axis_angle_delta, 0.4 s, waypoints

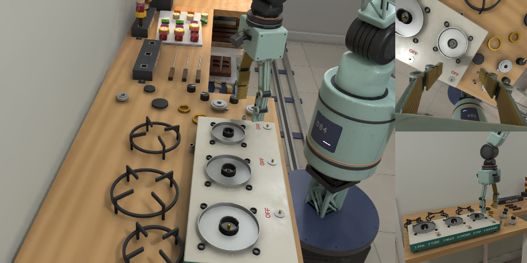R 542 30 131, 0 -1 -100, -21 -98 0, 107. Base. Camera 1200 797 743, -44 -68 -59, -87 50 7

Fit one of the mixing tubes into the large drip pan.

position: 0.0 0.0 0.0; rotation: 0.96 -0.28 0.01 0.5
base: -5.4 -8.3 7.2
